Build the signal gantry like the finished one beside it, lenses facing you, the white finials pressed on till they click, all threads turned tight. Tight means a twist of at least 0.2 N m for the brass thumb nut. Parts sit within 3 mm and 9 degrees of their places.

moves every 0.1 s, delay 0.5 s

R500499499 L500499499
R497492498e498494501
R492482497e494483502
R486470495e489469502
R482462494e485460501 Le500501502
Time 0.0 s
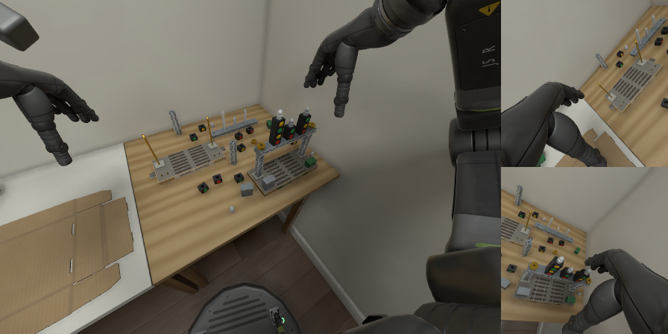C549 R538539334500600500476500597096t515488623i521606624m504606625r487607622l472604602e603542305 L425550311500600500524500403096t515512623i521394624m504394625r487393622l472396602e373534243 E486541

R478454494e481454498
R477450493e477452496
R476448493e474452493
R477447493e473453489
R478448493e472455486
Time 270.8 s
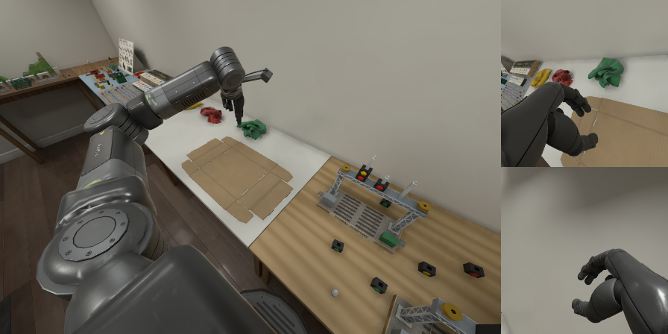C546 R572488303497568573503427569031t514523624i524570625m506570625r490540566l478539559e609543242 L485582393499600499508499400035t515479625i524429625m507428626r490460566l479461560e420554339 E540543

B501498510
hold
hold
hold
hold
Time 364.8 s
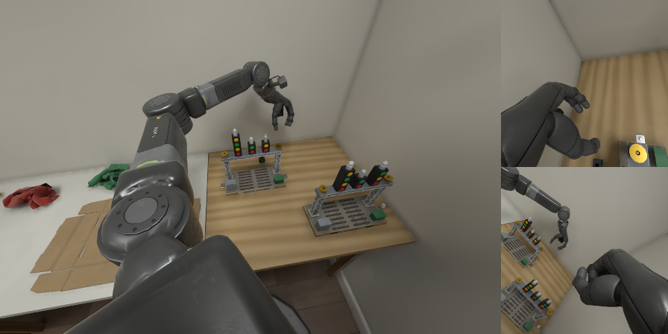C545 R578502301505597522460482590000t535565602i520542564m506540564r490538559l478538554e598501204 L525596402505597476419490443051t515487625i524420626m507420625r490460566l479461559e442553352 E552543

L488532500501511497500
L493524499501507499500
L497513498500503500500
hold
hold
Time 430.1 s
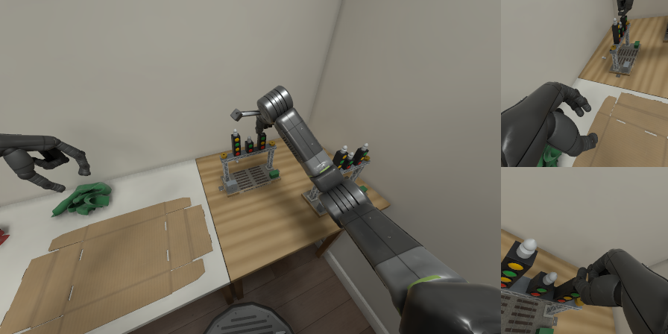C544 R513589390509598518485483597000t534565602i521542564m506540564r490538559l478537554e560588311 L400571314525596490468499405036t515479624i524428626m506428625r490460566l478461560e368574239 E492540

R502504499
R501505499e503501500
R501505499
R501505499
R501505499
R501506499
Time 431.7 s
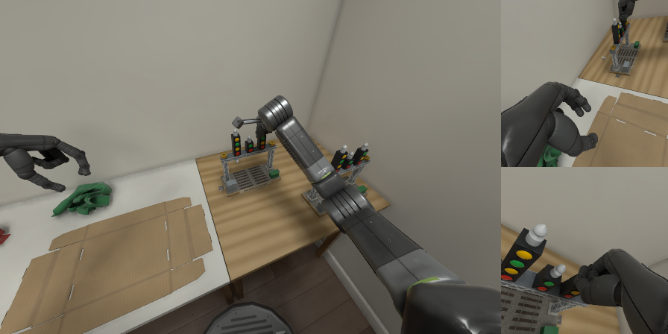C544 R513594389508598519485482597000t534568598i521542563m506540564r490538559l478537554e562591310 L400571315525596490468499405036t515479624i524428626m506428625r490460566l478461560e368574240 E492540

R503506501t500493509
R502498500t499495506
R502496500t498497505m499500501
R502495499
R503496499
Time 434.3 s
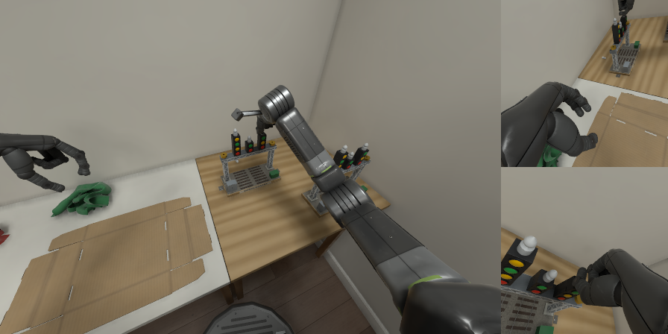C544 R513589389509598518485484597000t534565602i521542564m505540564r490538559l478537554e561588311 L400571314525596490468499405036t515479624i524428626m506428625r490460566l478461560e368574239 E492540

R493531496500489501500
R499524498500494501500
R502513499
R501505499500499500500
hold
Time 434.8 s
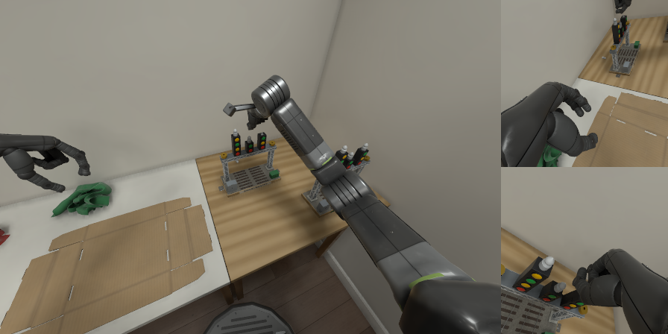C544 R504584385507598519470483594000t534565602i521542564m505540564r490538559l478537554e561583313 L400571314525596490468499405036t515479624i524428626m506428625r490460566l478461560e368574239 E492540

hold
hold
R501500499
R501501499
R500503499
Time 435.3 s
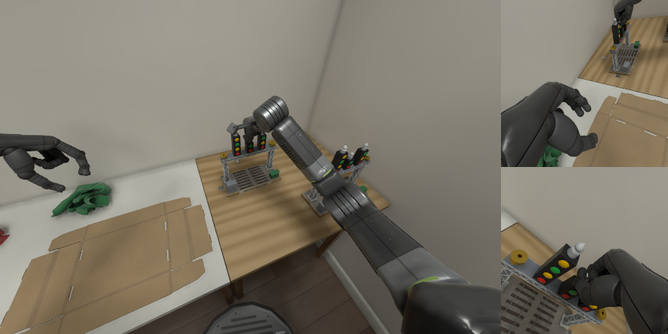C544 R502594384504598520461483590000t534565602i521542564m505540564r490538559l478537554e563590310 L400571314525596490468499405036t515479624i524428626m506428625r490460566l478461560e368574239 E492540

R500503499
R500504499
R501504499
R501505499
R501505499
R501506499
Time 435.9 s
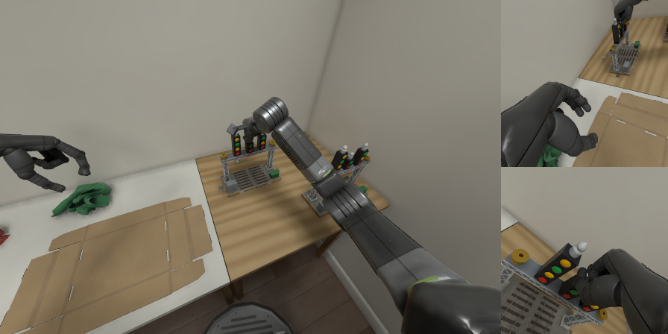C544 R501595384504598520460484590000t534565602i521542564m505540564r490538559l478537554e563590310 L400571314525596490468499405036t515479624i524428626m506428625r490460566l478461560e368574239 E492540

R502508499500500500500m501500500
R502510499
R502512499
R502514499
R502516499
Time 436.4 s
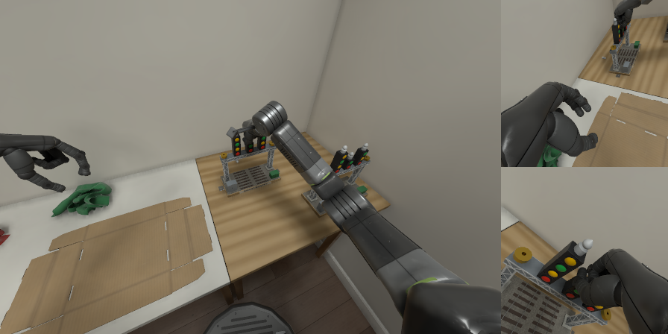C544 R501597385504598520460483590000t534565602i521542564m505540564r490538559l478537554e563591309 L400571314525596490468499405036t515479624i524428626m506428625r490460566l478461560e368574239 E492540

R502519499
R502521499
R501500501500500500500m499500501
Ri499499500
Rm499499500
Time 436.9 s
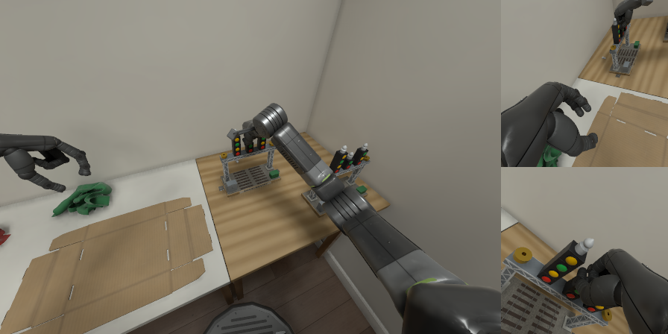C544 R501598385503597522460481590000t534565602i521542563m506540564r490538559l478537554e563592309 L400571315525596490468499405036t515479624i524428626m506428625r490460566l478461560e368574240 E492540

hold
Ri500500501
Ri501500501
hold
R501495499m501500500
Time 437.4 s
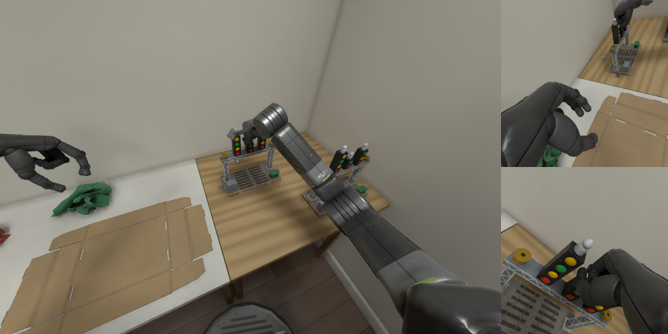C544 R501598385502597523460480590000t534565602i521542563m505541564r490538559l478537554e563592308 L400571314525596490468499405036t515479624i524428626m506428625r490460566l478461560e368574239 E492540

R501488499
R501486499
hold
hold
hold
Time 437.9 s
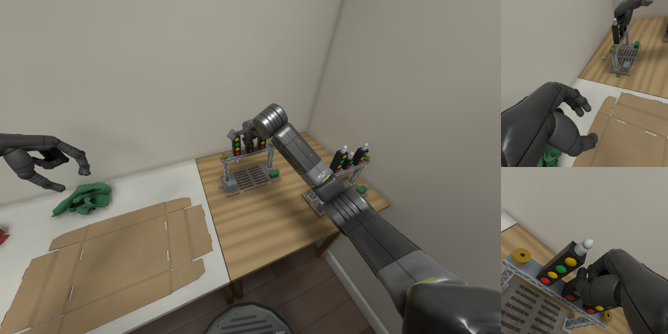C544 R501598385502597523460480590000t535565602i521542563m505540564r490538559l478537554e563592308 L400571314525596490468499405036t515479624i524428626m506428625r490460566l478461560e368574239 E492540

R501492505
R500485511
R498482519
R497482526
R496481534
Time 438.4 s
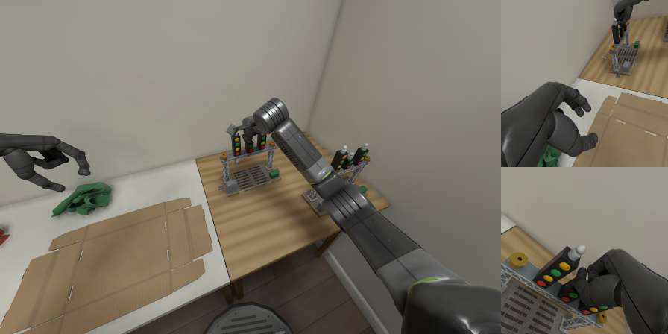C544 R501594385503597523460480590000t535565602i521542564m506540564r490538559l478537554e563591309 L400571314525596490468499405036t515479624i524428626m506428625r490460566l478461560e368574239 E492540

R497479537
R497477533
R498477526
R499484514
R501493504
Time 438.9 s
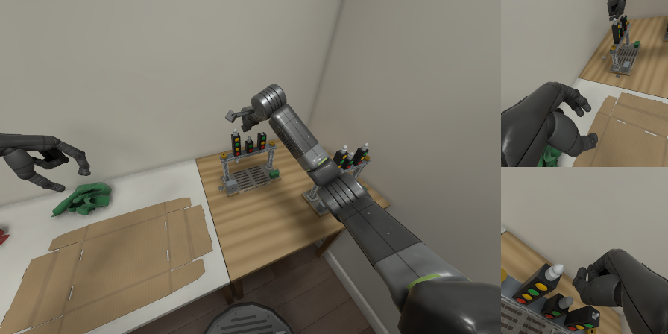C544 R499587394503597522460481590000t535565602i521542564m506540564r490538559l478537554e558584313 L400571314525596490468499405036t515479624i524428626m506428625r490460566l478461560e368574239 E492540

hold
hold
hold
B500499502
B499497508
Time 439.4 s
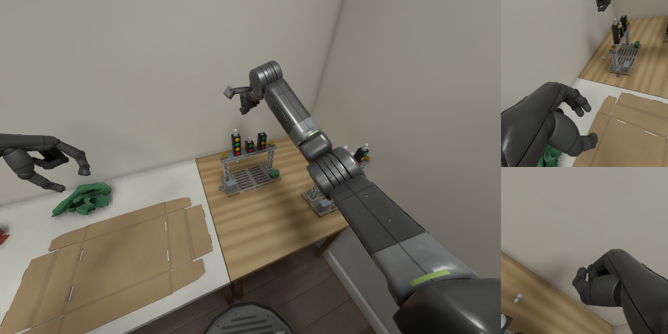C544 R498579407503597522460481590000t535565602i521542564m506540564r490538559l478537554e549568317 L400571314525596490468499405036t515479624i524428626m506428625r490460566l478461560e368574239 E492540

B499494518
B498491528
B497488537
B497485546
B497482554
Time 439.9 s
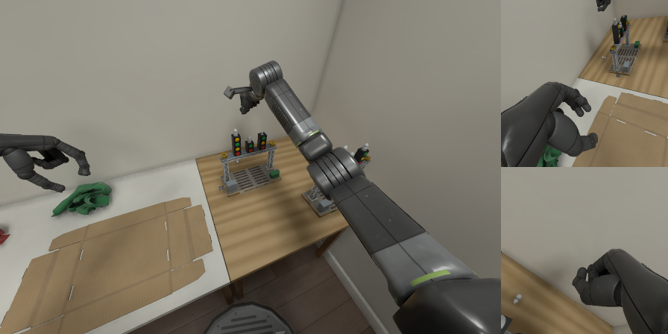C544 R498578407503597523460480590000t535565602i521542564m506540564r490538559l478537554e549568317 L400571314525596490468499405036t515479624i524428626m506428625r490460566l478461560e368574239 E492540

B496479562
R501499500 B495477568
B496475574
B496474578
B495472583
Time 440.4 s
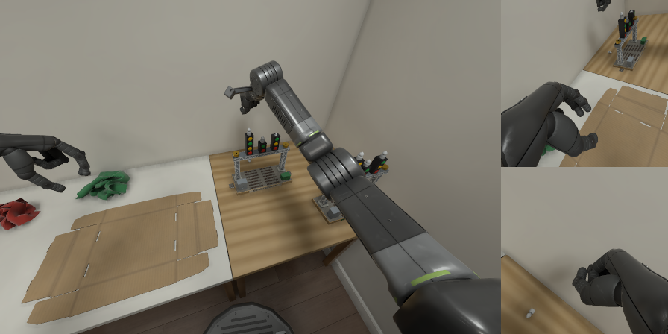C544 R498578407503597523460480590000t535565602i521542564m506540564r490538559l478537554e551568316 L400571314525596490468499405036t515479624i524428626m506428625r490460566l478461560e368574242 E492540

B495472584
B495471585
B496471585
B495472585
B496473583
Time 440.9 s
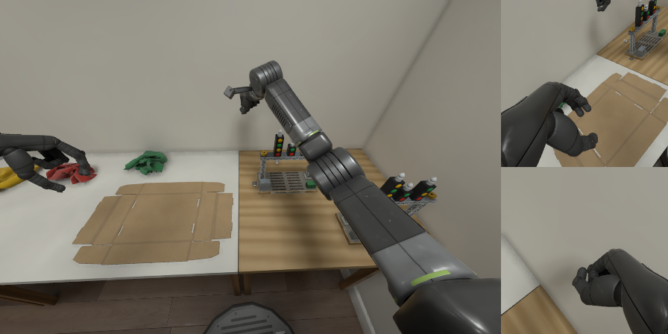C544 R498578407503597523460480590000t535565602i521542564m506540564r490538559l478537554e551568316 L400571314525596490468499405036t515479624i524428626m506428625r490460566l478461560e368574243 E492540

B495473580
B496474575
B496477569
B496480562
B496482555
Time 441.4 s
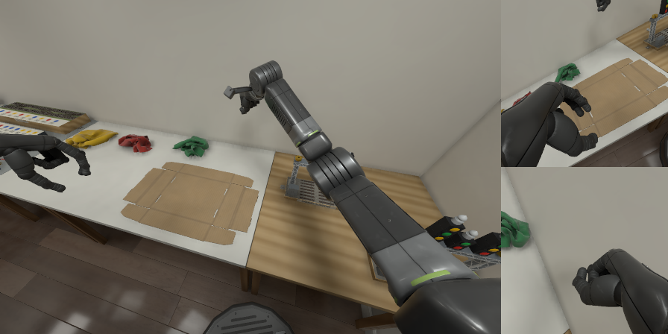C544 R498578407503597523460480590000t535565602i521542564m506540564r490538559l478537554e550568316 L400571314525596490468499405036t515479624i524428626m506428625r490460566l478461560e367574243 E492540

B497484547
B498486540
B498490530
B498493521
B499497510
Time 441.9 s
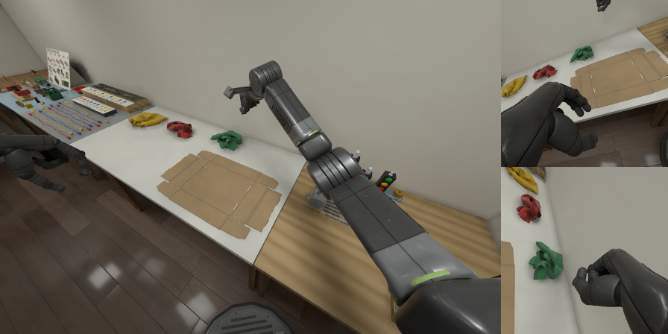C544 R498578407503597523460480590000t535565602i521542564m506540564r490538559l478537554e549568317 L400571314525596490468499405036t515479624i524428626m506428625r490460566l478461560e367574241 E492540

hold
hold
hold
hold
hold
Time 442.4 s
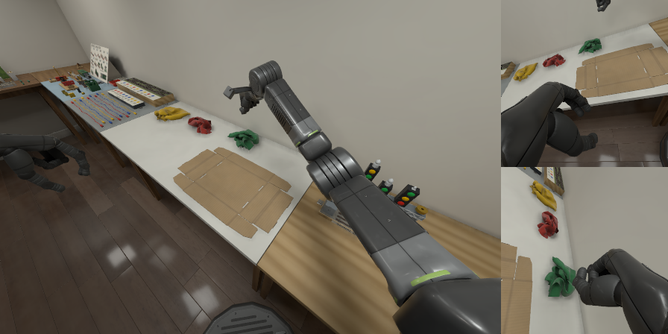C544 R498578407503597523460480590000t535565602i521542564m506540564r490538559l478537554e549568317 L400571314525596490468499405036t515479624i524428626m506428625r490460566l478461560e368574239 E492540

hold
hold
hold
E490500
E466502
